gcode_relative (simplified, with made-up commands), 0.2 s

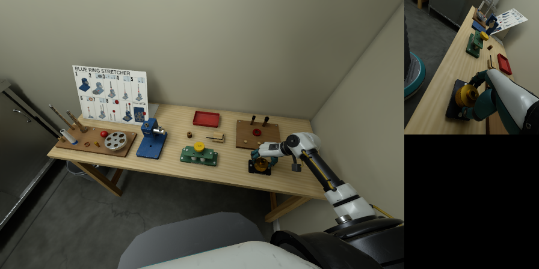R 368 -365 852, -1 -1 -100, 56 83 -1, 52, tips 14 13 124, 24 81 125, 6 80 125, -10 40 64, -21 39 57. Base. Camera 64 -21 1543, 60 -12 -79, -20 -98 0

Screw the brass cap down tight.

G91 G1 X0.0 Y0.4 Z0.1 A-0.1 B-0.1 C-18.6 S37.1
M100 (thumb) 0.2 1.1 0.1
M100 (index) 0.1 -2.6 0.1
M100 (middle) 0.2 -1.0 -0.2
M100 (ring) 0.0 -0.1 -2.8
M100 (little) 0.5 0.5 -1.4
